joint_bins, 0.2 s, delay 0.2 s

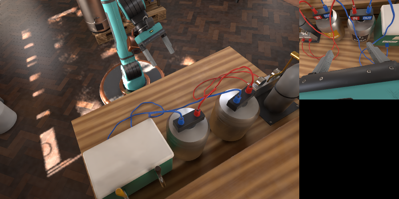R joints 6 -25 110 16 53 157, 545 -3 371, 68 14 -72, 21 -98 0, 90. Camera 1039 -292 893, -53 22 -82, 50 86 -10

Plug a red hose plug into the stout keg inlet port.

done
